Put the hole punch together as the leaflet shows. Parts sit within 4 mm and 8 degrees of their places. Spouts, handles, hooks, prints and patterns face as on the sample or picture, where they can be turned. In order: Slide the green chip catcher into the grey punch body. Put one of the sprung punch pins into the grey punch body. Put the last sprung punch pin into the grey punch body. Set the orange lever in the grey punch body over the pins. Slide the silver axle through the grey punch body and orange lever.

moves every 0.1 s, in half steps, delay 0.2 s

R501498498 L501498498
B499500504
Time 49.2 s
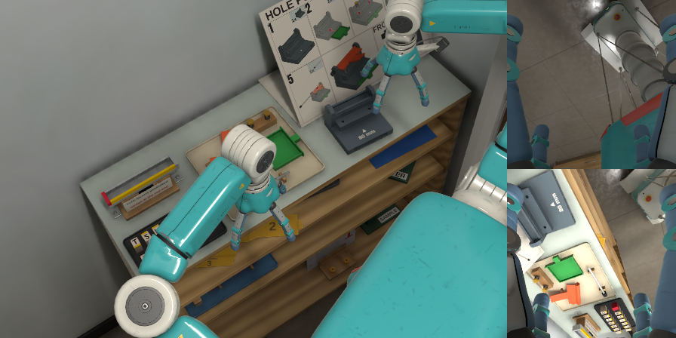C556 R552778485500600499438499421126t500427623i572500623m500572623r428500623e619718460 L479773407500600500561500579126t500573623i573500623m500427623r427500623e439738350

B498500516
B496500533
R501496498 B494500549
R498496499 B493502560
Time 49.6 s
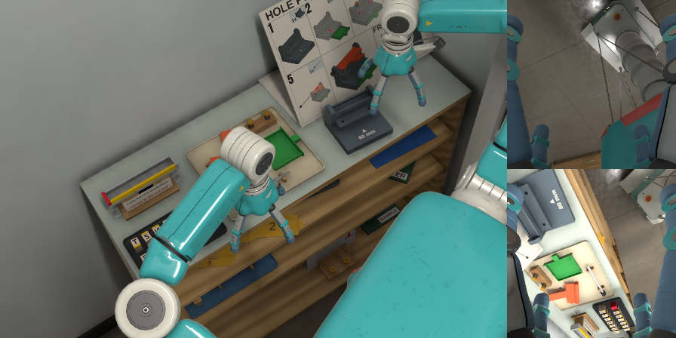C556 R547778485500600499442499419126t500427623i572500623m500572623r428500623e615718463 L477773404500600499558500582126t500573623i573500623m500427623r427500623e440738345

L498498499 B493503568
R497498501 B492504574
B491506575
B492508572
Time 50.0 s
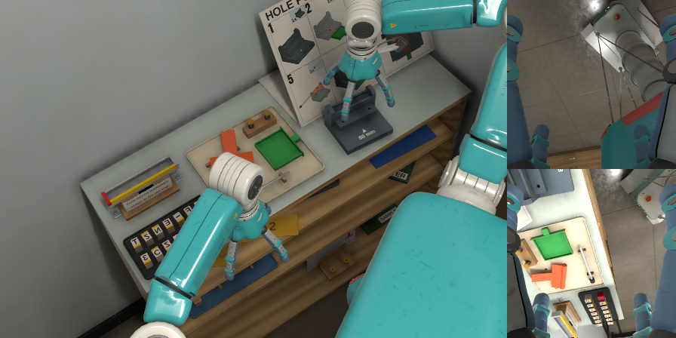C556 R529778483500600499455499411126t500427623i572500623m500572623r428500623e603718470 L473773392501600500545500589126t500573623i573500623m500427623r427500623e444738331

B493510567
L498498499 B495511557
B497513543
B500514524
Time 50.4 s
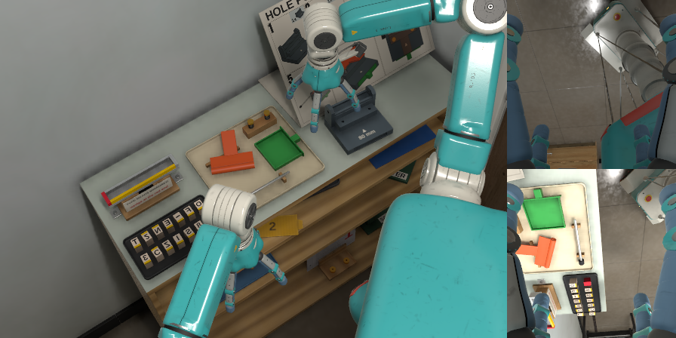C556 R511778478500600499470499404126t500427623i572500623m500572623r428500623e585718477 L471773378501600500529500596126t500573623i573500623m500427623r427500623e453738313

R502500501 L501498503
R503498502
R507496500
hold
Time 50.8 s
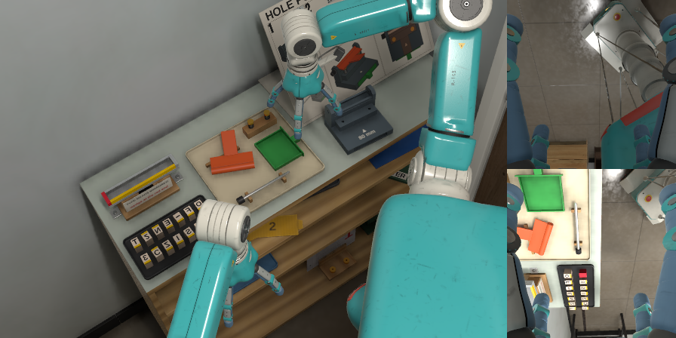C556 R503778475501600499477499403126t500427623i572500623m500572623r428500623e576718480 L469774374501600500523500597126t500573623i573500623m500427623r427500623e457738306

L500498500
hold
hold
hold
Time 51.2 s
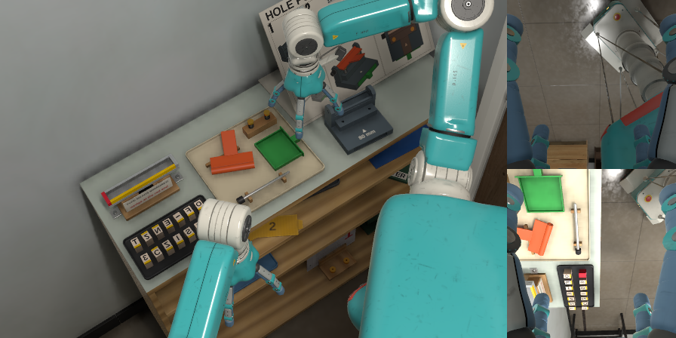C556 R504778475501600499477499403126t500427623i572500623m500572623r428500623e576718480 L470773374501600500523500597126t500573623i573500623m500427623r427500623e457738306

B500500500
R502498501
R501498503501502503500
R501500506
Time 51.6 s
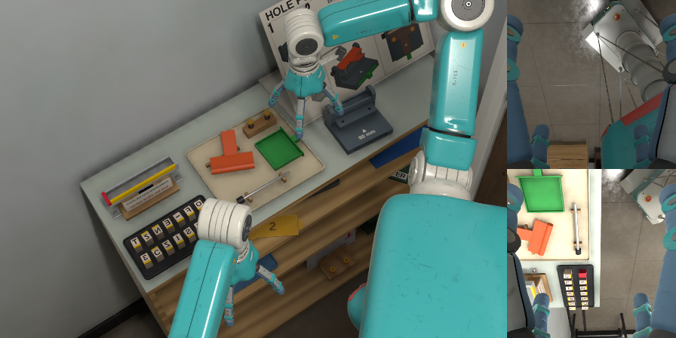C556 R504778476501600499476499403126t500427623i572500623m500572623r428500623e576718480 L470773374501600500523500597126t500573623i573500623m500427623r427500623e457738306

R501500506501502503500
R502500508501504506500
R501502510501504506500
R500502512501506506500
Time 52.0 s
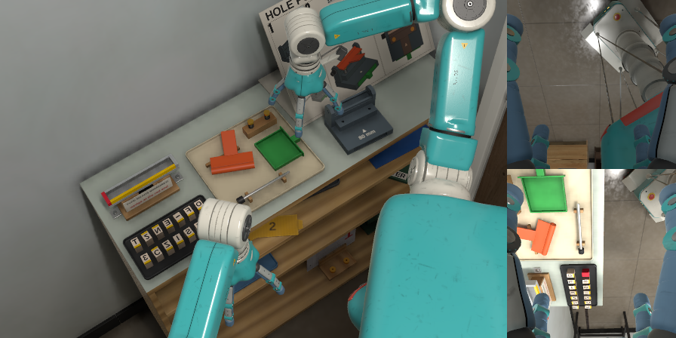C556 R504779477498600500475499403126t500427623i572500623m500572623r428500623e577719480 L470773374501600500523500597126t500573623i573500623m500427623r427500623e457738306

R498504513502506508500e511514509
R497504515501506510500e513518513
R497506515501506510500e513518513
R496508514502508511500e511518512
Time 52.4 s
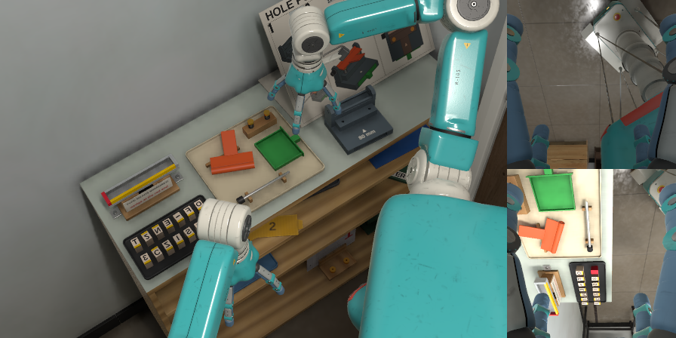C556 R503780479493600501471499404126t500427623i572500623m500572623r428500623e579721482 L470773374501600500523500597126t500573623i573500623m500427623r427500623e457738306

R493508514502506511500e511520512
R491510513500506512500e510522514
R490512512500506512500e510524514
R487512508501506513500e507524514
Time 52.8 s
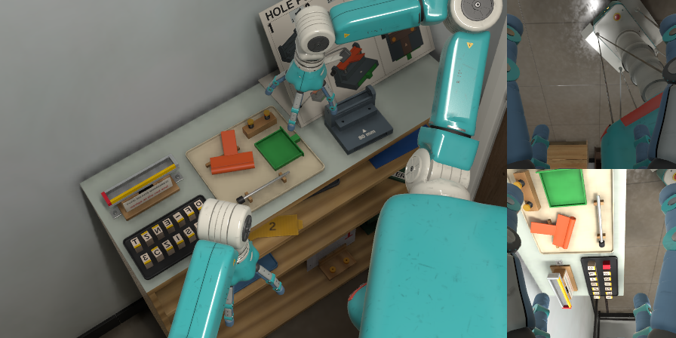C556 R501782483485599502467497406126t500427623i572500623m500572623r428500623e582725484 L470773374501600500523500597126t500573623i573500623m500427623r427500623e457738306

R484512506500506514500e506526516
R481512504500504514500e504526517
R478514500500502514500e499528516
R473514497500502514500e496528517
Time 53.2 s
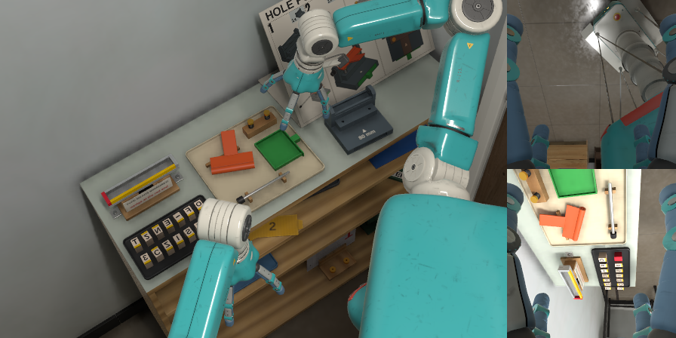C556 R498785484476597503463493407126t500427623i572500623m500572623r428500623e583730488 L470773374501600500523500597126t500573623i573500623m500427623r427500623e457738306

R469514492499500516500e491526518
R467512485499498516500e488526518
R464510482499498516500e485524516
R463510476499496516500e481522514
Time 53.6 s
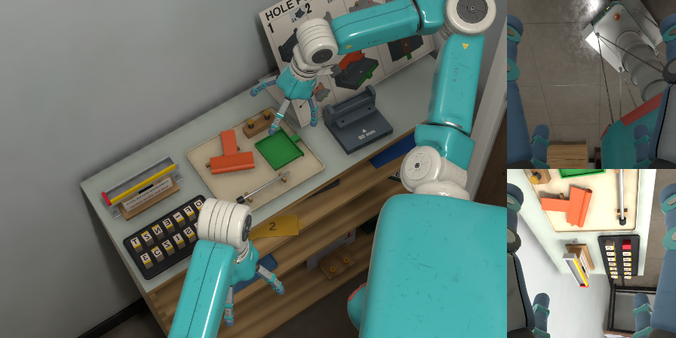C556 R491789483465594503464489407126t500427623i572500623m500572623r428500623e582736491 L470773374501600500523500597126t500573623i573500623m500427623r427500623e457738306

R460506469499494516500e477518514
R459504464502492516500e471516515
R458504458503486514500
R454508453507474512500
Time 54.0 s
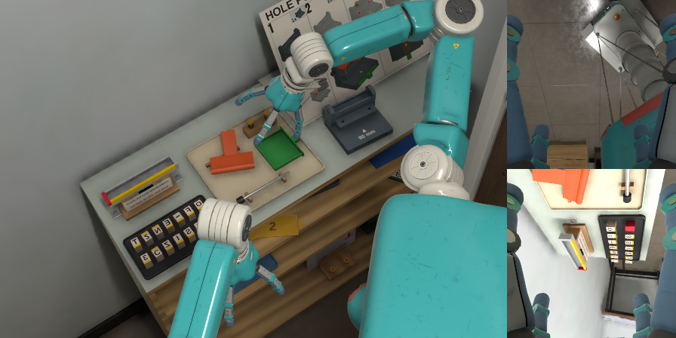C556 R482791477454589501469485406126t500427623i572500623m500572623r428500623e578741495 L470773374501600500523500597126t500573623i573500623m500427623r427500623e457738306

R449518450518456505500e436504511
R446530448531436496500e413494505
R442534443540418490500e396486499
R451538447538418486500e401486490
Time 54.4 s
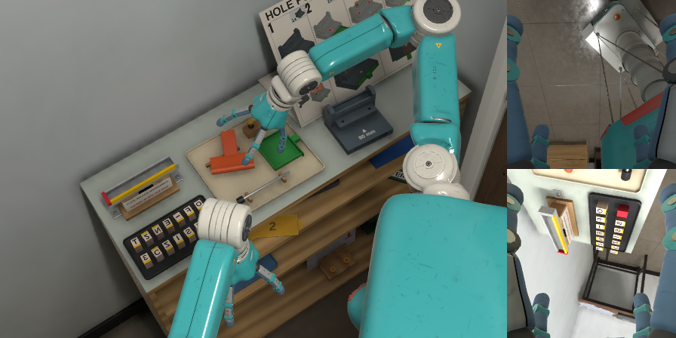C556 R470795466451587496501496400126t500427623i572500623m500572623r428500623e563743498 L470773374500600500523500597126t500573623i573500623m500427623r427500623e457738306

R462540449529424488500e416486486
R469542442518426490500e421490482
R478546416498430489500e423504483
R491546386469442489500
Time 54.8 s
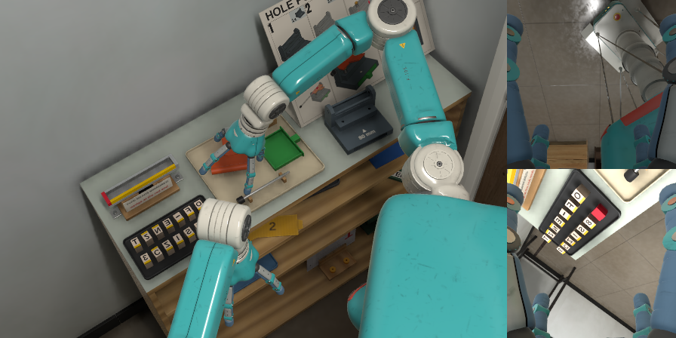C556 R461805454463592490556514419126t500427623i572500623m500572623r428500623e543740495 L470773374501600500523500597126t500573623i573500623m500427623r427500623e457738306

R503534371442464491500
R509514372429484492500
R507494387426500492500
R498480403427508491500
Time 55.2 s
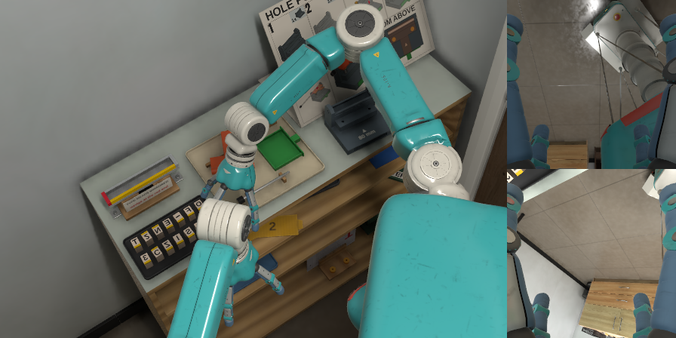C556 R461812427477583449578484439126t500427623i572500623m500572623r428500623e532748494 L470773374501600500523500597126t500573623i573500623m500427623r427500623e457738306

R488472423429516492500
R479470444433522492500
R471470464438528493500
R464472482442532491500e507570504
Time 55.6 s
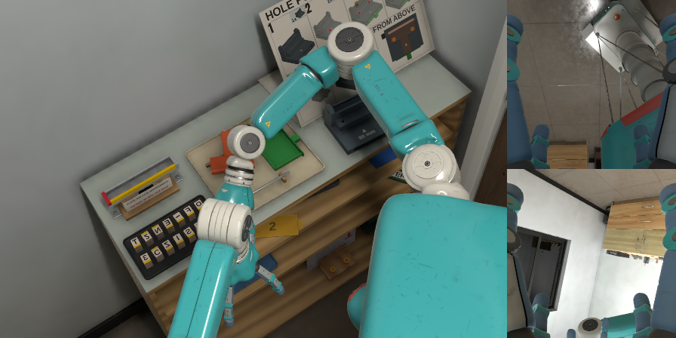C556 R459808410475553419571453448126t500427623i572500623m500572623r428500623e529758495 L470773374501600500523500597126t500573623i573500623m500427623r427500623e457738306

R461480498447536487500e511566502
R460490514453538484500e516568501
R460502524455540480500e522572500
R465518525461542479500e522574495
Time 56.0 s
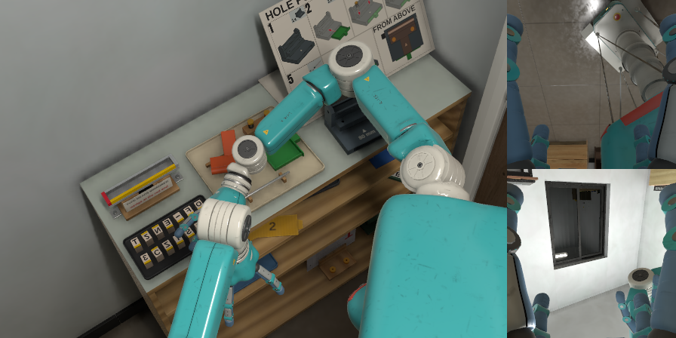C556 R450803407457521412554428456126t500427623i572500623m500572623r428500623e531774496 L470773374501600500523500597126t500573623i573500623m500427623r427500623e457738306

R477536514469540478500e521576490
R494550494479534477500
R509550475487528480500
R516540465492522483500
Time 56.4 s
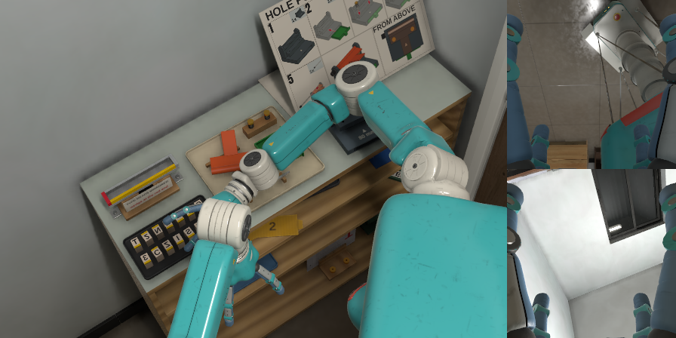C556 R443808411434508425529411465126t500427623i572500623m500572623r428500623e535789495 L470773374501600500523500597126t500573623i573500623m500427623r427500623e457738306

R520532465494520487500
R522522469495520490500
R522516474495518490500e511548479
R520512480495518490500e509540479
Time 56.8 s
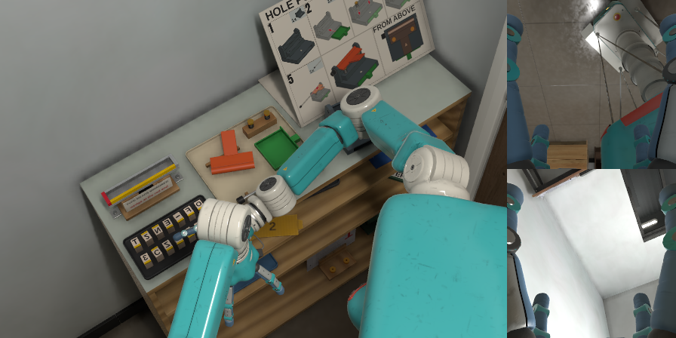C556 R447818404423513438510406467126t500427623i572500623m500572623r428500623e539807489 L470773374501600500523500597126t500573623i573500623m500427623r427500623e457738306

R520508484495518492500e511540479
R519504489494516494500e514538478
R517502492494516494500e514534478
R515502495495514492500e513530480
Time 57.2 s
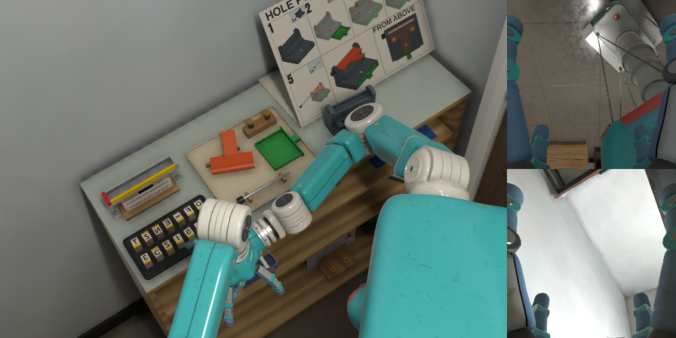C556 R450820400417516447501405470126t500427623i572500623m500572623r428500623e541814485 L470773374501600500523500597126t500573623i573500623m500427623r427500623e457738306

R514500497494512494500e514526483
R513498499496512495500
R512498500498510496500
R509498501497508498500
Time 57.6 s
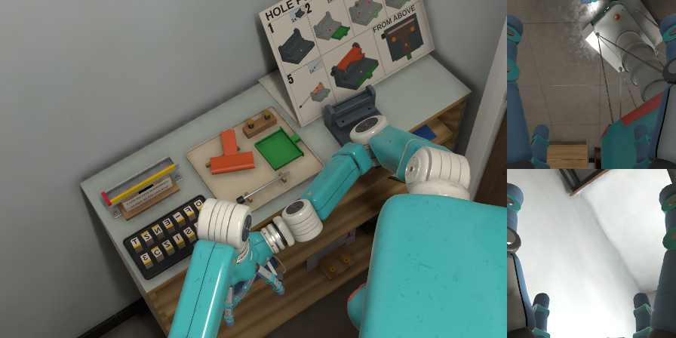C556 R453821400413518455493404474126t500427623i572500623m500572623r428500623e544820481 L470773374501600500523500597126t500573623i573500623m500427623r427500623e457738306

R507498500497506498500
hold
R503496499500502500500
hold
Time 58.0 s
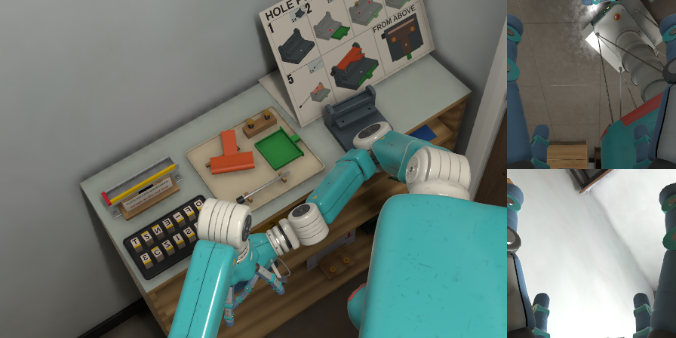C556 R455821400411520459490403476126t500427623i572500623m500572623r428500623e545823479 L470773374501600500523500597126t500573623i573500623m500427623r427500623e457738306

hold
hold
hold
hold
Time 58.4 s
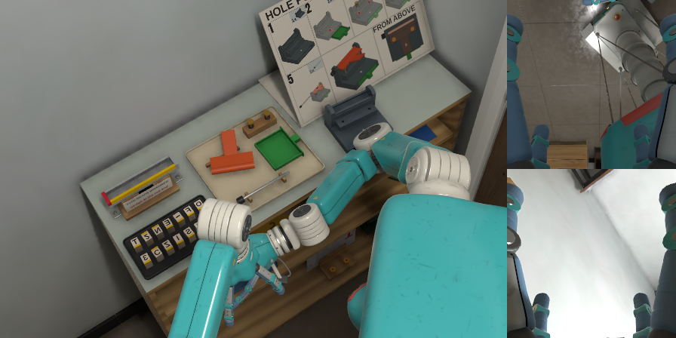C556 R455821400410520460490403476126t500427623i572500623m500572623r428500623e545824479 L470773374501600500523500597126t500573623i573500623m500427623r427500623e457738306

R503496499
hold
hold
hold
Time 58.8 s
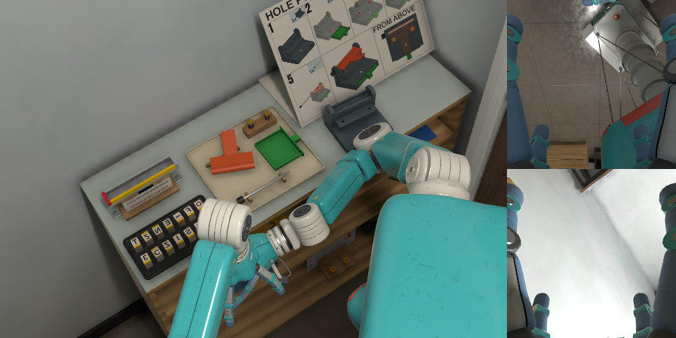C556 R455821400410519460490403476126t500427623i572500623m500572623r428500623e545824479 L470773374501600500523500597126t500573623i573500623m500427623r427500623e457738306

Re513520484
Re527542465
Re534552451
Re536552445
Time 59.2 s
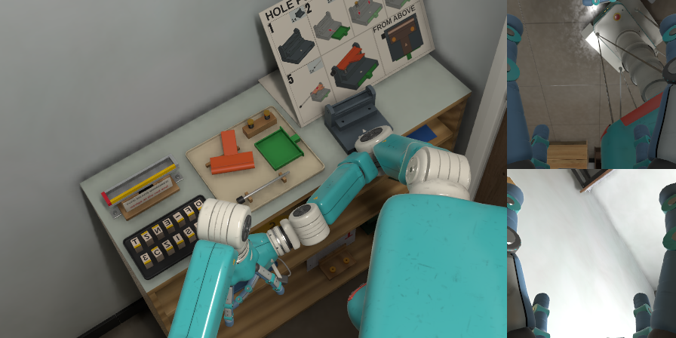C556 R455821400410520460490403476126t500427623i572500623m500572623r428500623e548828475 L470773374501600500523500597126t500573623i573500623m500427623r427500623e457738306

R502498501e535550439
Re532548433
Re530544429
Re528540425
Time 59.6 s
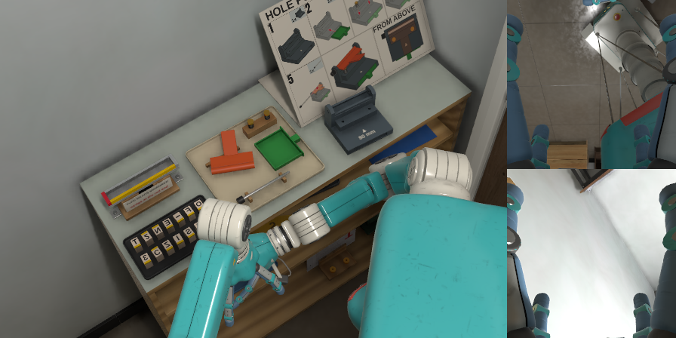C556 R455821400411520460490403476126t500427623i572500623m500572623r428500623e554836466 L470773374501600500523500597126t500573623i573500623m500427623r427500623e457738306

R503498499e525536418
Re520528425
hold
hold
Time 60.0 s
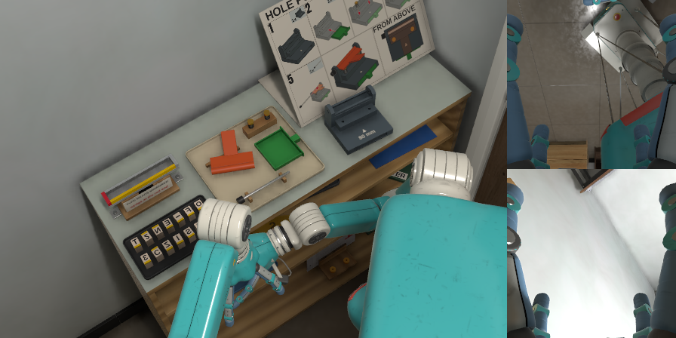C556 R455821400411519460490403476126t500427623i572500623m500572623r428500623e559845450 L470773374501600500523500597126t500573623i573500623m500427623r427500623e457738306

hold
hold
hold
B500500497
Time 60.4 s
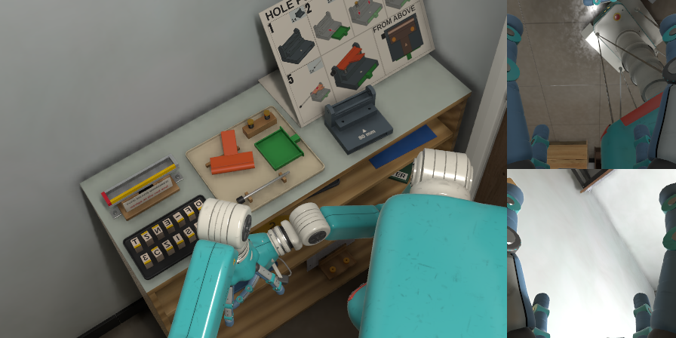C556 R455821400411519460490403476126t500427623i572500623m500572623r428500623e561846445 L470773374501600500523500597126t500573623i573500623m500427623r427500623e457738306

B499500488
B498500474
R503498502 B497500460
B496498449
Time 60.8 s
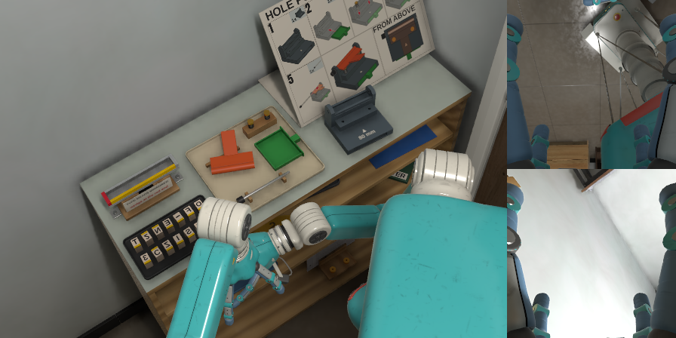C556 R457821403409519463489403476126t500427623i572500623m500572623r428500623e564846444 L470773376501600500526500597126t500573623i573500623m500427623r427500623e456738308

R501498503 L501498503 B495497440
B495496431
B495494425
B495492421
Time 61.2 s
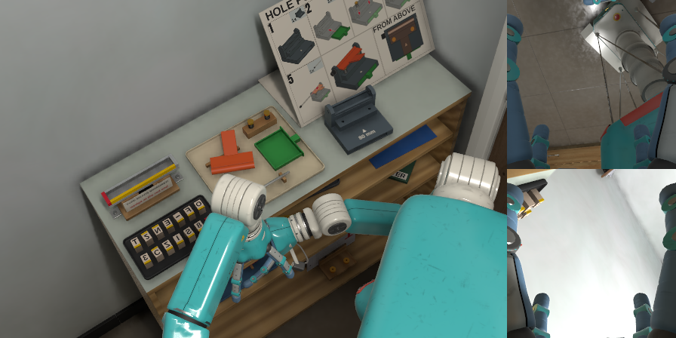C556 R466821414405519475486403478126t500427623i572500623m500572623r428500623e575846442 L476773386501600500539500592126t500573623i573500623m500427623r427500623e453738318

B494490419
R502498501500502500500 B494488418
B493486421
L502498501 B493483427
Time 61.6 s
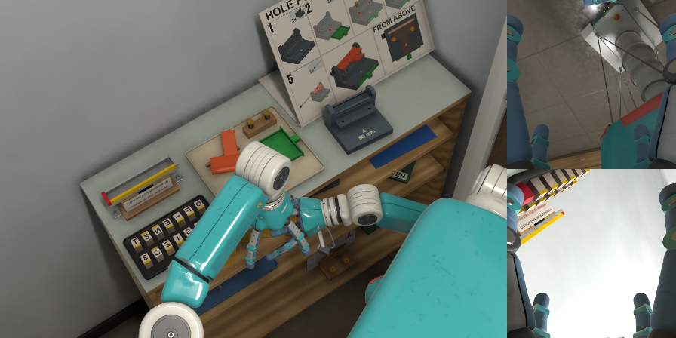C556 R482821430402519496482403482126t500427623i572500623m500572623r428500623e595846433 L486773400500600499558500582126t500573623i573500623m500427623r427500623e449738339

B493481434
L500498500 B493479442
B494477454
R498498499 B494476466
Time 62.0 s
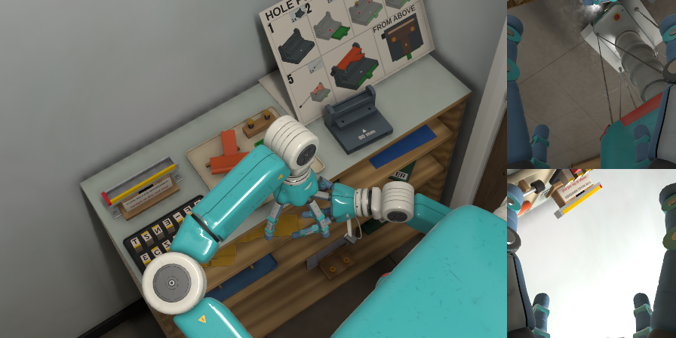C556 R499820441403519516478403486126t500427623i572500623m500572623r428500623e611846421 L497773411500600499573500569126t500573623i573500623m500427623r427500623e449738359

B495474482
R498496499500498500500 B496473491
L501496496 B498472492
R501498498 B501472485
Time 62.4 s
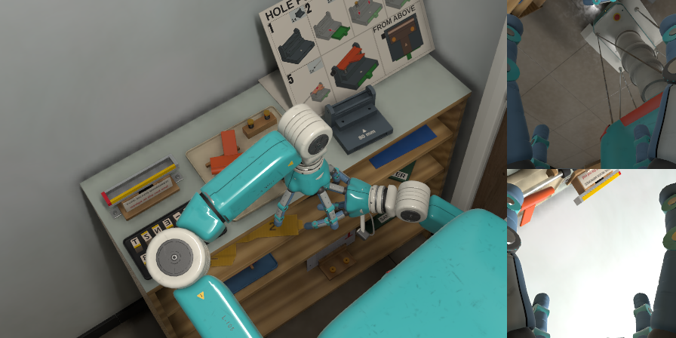C556 R506821445405520525477403488126t500427623i572500623m500572623r428500623e617846415 L502773416500600499578500562126t500573623i573500623m500427623r427500623e450738369

L501498498 B506471477
B510470475
B514470470
B517469462
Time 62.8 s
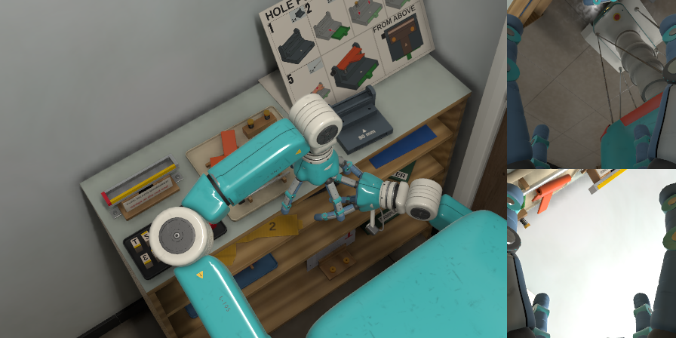C556 R515821453408519534476403490126t500427623i572500623m500572623r428500623e622846411 L507773424500600499585500553126t500573623i573500623m500427623r427500623e450738384

R502498501 L502498501 B520467456
B522466450
R502498501 B524464445
B527462443
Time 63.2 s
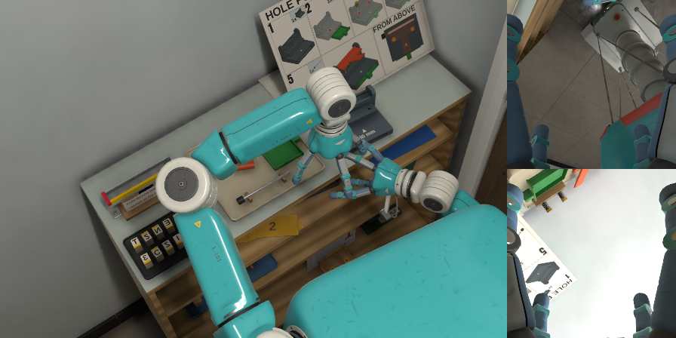C556 R529821466416520551475403495126t500427623i572500623m500572623r428500623e626846405 L516773439500600499593500536126t500573623i573500623m500427623r427500623e453738410

L502498501 B529460442
B530459441
B531458443
B531456448
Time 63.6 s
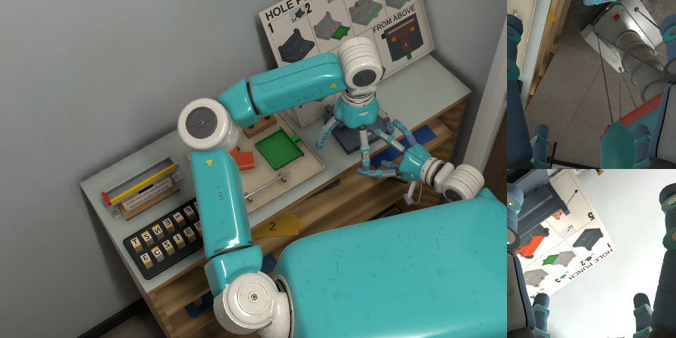C556 R550821478430520569474403501126t500427623i572500623m500572623r428500623e630846396 L531773455500600499599500514126t500573623i573500623m500427623r427500623e463738442

B529454453
B526453459
B523452468
B520450478
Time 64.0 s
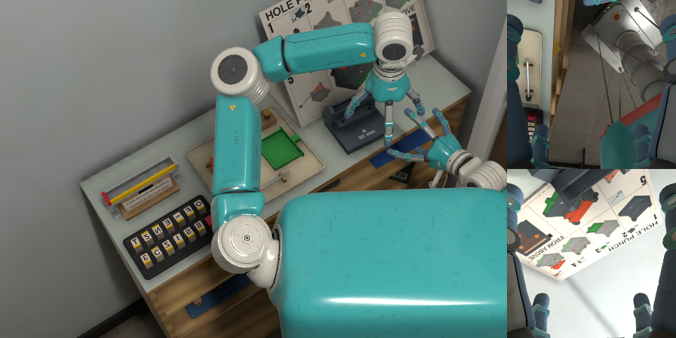C556 R567821486443520580475403506126t500427623i572500623m500572623r428500623e632846391 L544773466500600499600500496126t500573623i573500623m500427623r427500623e473738463

B516449487
L498498499 B512448498
B507447509
R498496496
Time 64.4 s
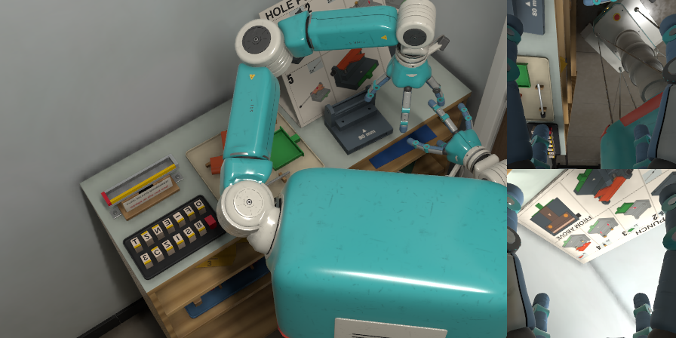C556 R580821490454520586476403509126t500427623i572500623m500572623r428500623e632846388 L555774474500600499599500484126t500573623i573500623m500427623r427500623e485738480

hold
hold
hold
hold
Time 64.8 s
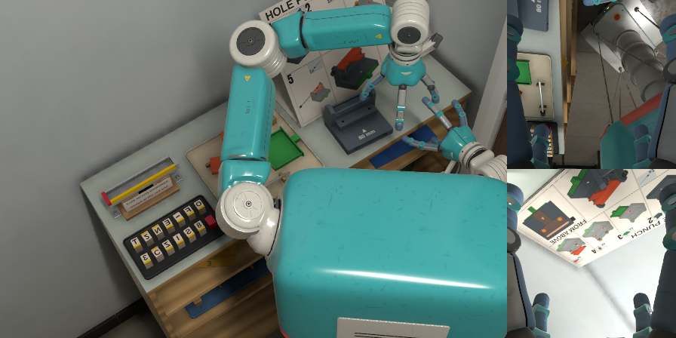C556 R576821492450519585475403508126t500427623i572500623m500572623r428500623e632846392 L551773474500600499599500488126t500573623i573500623m500427623r427500623e482738480

R499496497
hold
hold
hold
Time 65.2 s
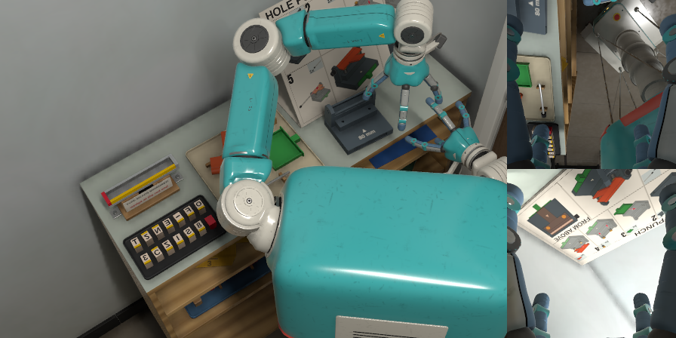C556 R578821491452519585475403508126t500427623i572500623m500572623r428500623e632846390 L553773474500600499599500486126t500573623i573500623m500427623r427500623e484738481

R493506493497500493500t500504500i496500500m500496500r504500500 L490508505500498500500t500496500i496500500m500504500r504500500e484492499 B500500500
R483518486494498484500t500512500i488500500m500488500r512500500 L475518512500494500500t500488500i488500500m500512500r512500500e467490500
R473528480486496470500 L455532521500490500500t500488500i488500500m500512500r512500500e451506506
R464534474481492456500t500510499i490500499m500490499r510500499 L440544530500486500500t500490500i489500500m500511500r511500500
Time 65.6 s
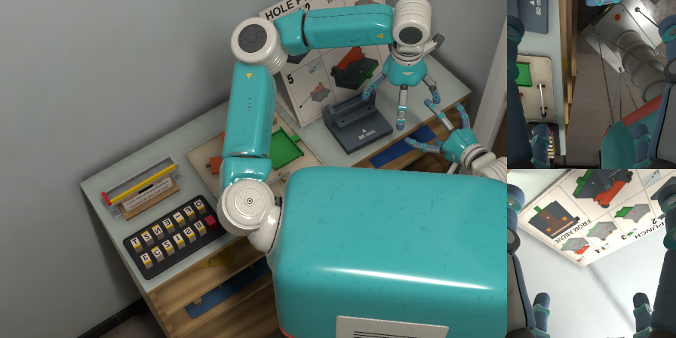C556 R577822491453522585472404510126t500430623i570500624m500570624r430500624e632846390 L552775475500600499599500487126t500570623i570500623m500430623r430500623e483738481

R463538476477488447500t500507499i490500499m500490499r510500499 L432556539500482500500t500494500i489500500m500511500r511500500
R465538477474484445500t500506500i489500500m500489500r511500500 L428560541500476500500t500495500i489500500m500511500r511500500
R464538474473482446500t500505500i488500500m500488500r512500500 L425560537500472500500t500495500i489500500m500511500r511500500
R464538474475482455500t500505500i487500500m500487500r513500500 L424560539500470500500t500494500i489500500m500511500r511500500
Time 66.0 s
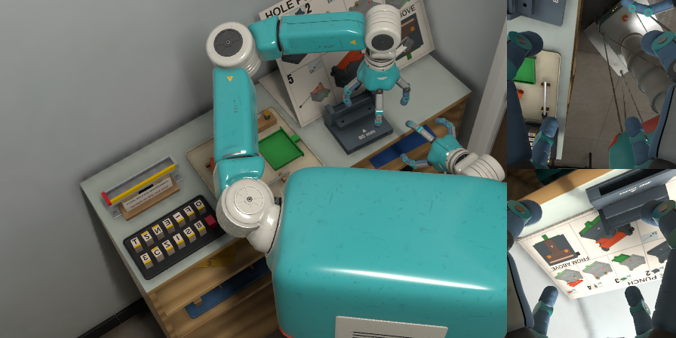C556 R569832485460553575437425520097t500444623i554500623m500554623r446500623e631845401 L537787483500600499600500501097t500557624i554500624m500447624r447500624e466743483

R471532479480486468500t500507500i488500500m500488500r512500500 L426560540502468501500t500493500i489500500m500511500r511500500
R479522484487490480500t500508500i488500500m500488500r512500500 L426560540502466501500t500492500i488500500m500512500r512500500
R489510491t500509500i488500500m500488500r512500500 L427560538501466498500t500491500i488500500m500512500r512500500
Rt500509500i493500500m500493500r507500500 L426560540501468498500t500491500i488500500m500512500r512500500
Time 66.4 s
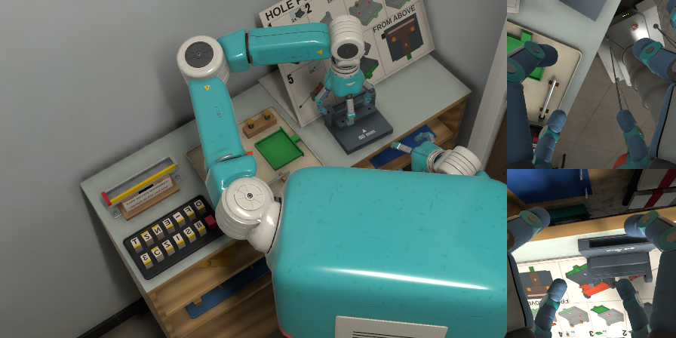C556 R563839480469572562418447521075t500451623i540500623m500540623r460500623e628843412 L521801492500600500597501525076t500549624i541500624m500459624r459500624e450751482

R499498497t500512500i495500500m500495500r505500500 L429562540500472500500t500490500i487500500m500513500r513500500
R501498498500500500500t500512500i496500500m500496500r504500500 L431562536500476500500t500488500i494500500m500506500r506500500
Rt500503500i494500499m500494499r506500499 L435562534502480501500t500487499i494500499m500506499r506500499
Rt500511497i479500493m500479493r521500493 L444560531502484501500t500487499i496500499m500504499r504500499
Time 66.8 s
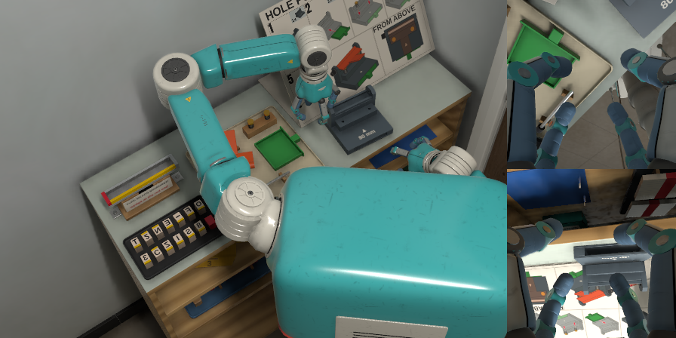C556 R563840480469573561418447521057t500463623i533500623m500533623r467500623e627843413 L507813500500600499590500544054t500538624i529500624m500471624r471500624e440757479

Rt500502499i497500499m500497499r503500499 L462550521500488500500t500493498i486500496m500514496r514500496
Rt500512497i489500496m500489496r511500496 L479534510500492500500t500498500i498500500m500502500r502500500
Rt500499501i510500503m500510503r490500503 L492518502t500495498i493500497m500507497r507500497
Rt500498502 Lt500485495i484500492m500516492r516500492
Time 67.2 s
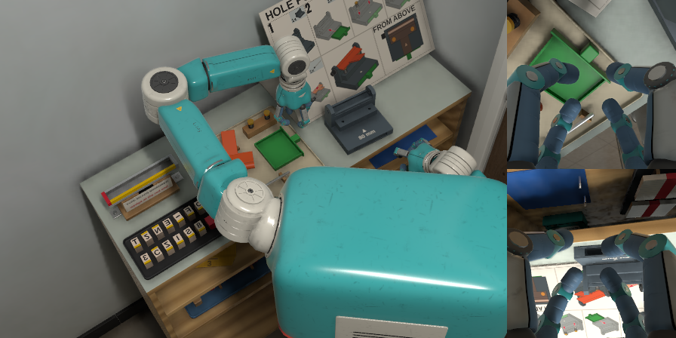C556 R563840480469573561417448521037t500471622i521500620m500521620r479500620e627843413 L496825505500600500585500553032t500525622i520500622m500480622r480500622e432763475

Lt500499500i500500501m500500501r500500501
Lt500497499i495500498m500505498r505500498
Lt500507503i512500505m500488505r488500505
hold
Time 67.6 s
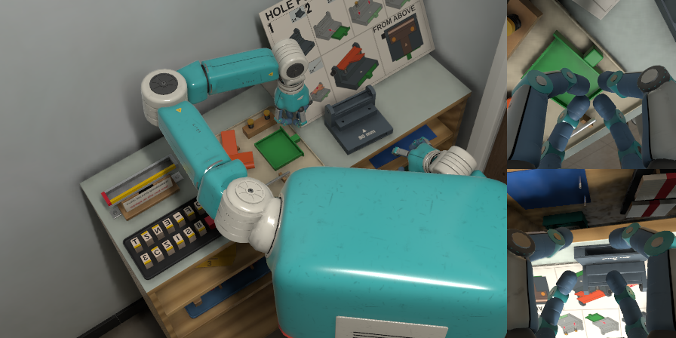C556 R563840480469573561417448521045t500470623i529500623m500529623r471500623e627843413 L496827506500600500584500554018t500518620i513500619m500487619r487500619e431764475

L501494498t500504502
hold
hold
hold
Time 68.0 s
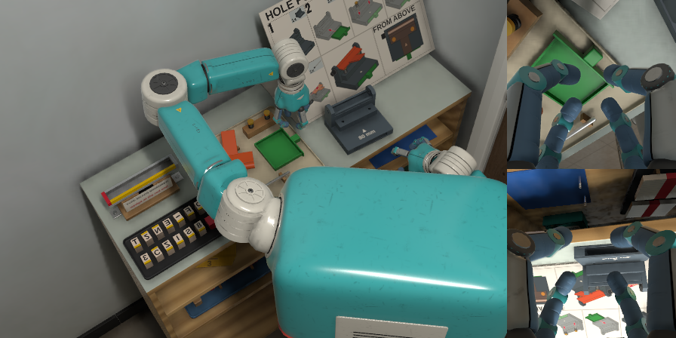C556 R563840480469573561417448521047t500470623i530500623m500530623r470500623e627843413 L496827506500600500584500554032t500523623i522500623m500478623r478500623e432764475

R495490511498498499500t500506499i496500500m500496500r504500500 L499508497
R490482527498496499500 L501520498
R483472548498492496500t500505500i496500500m500496500r504500500 L503538499
R477464564498486496500t500504500i496500500m500496500r504500500 L503550502
